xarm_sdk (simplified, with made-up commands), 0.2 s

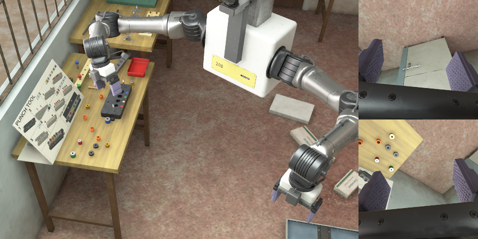R 469 -317 327, 2 29 -96, 9 95 29, 94. L 577 511 436, 0 0 -100, 0 100 0, 94. Base. Camera 1327 685 1428, -57 -44 -70, -62 78 2
right.set_servo_cartesian([469.3, -316.6, 326.7, 163.3, -0.1, 174.9])
right.set_gripper_position(850)
left.set_servo_cartesian([577.2, 511.2, 435.8, -180.0, 0.0, -180.0])
left.set_gripper_position(850)
base.move(0.0, 0.0, 0.0)

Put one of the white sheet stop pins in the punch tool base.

right.set_servo_cartesian([472.6, -326.0, 305.6, 161.1, -0.9, 171.3])
left.set_servo_cartesian([577.1, 511.0, 436.1, -180.0, 0.0, -180.0])
base.move(-0.1, 0.0, 0.0)
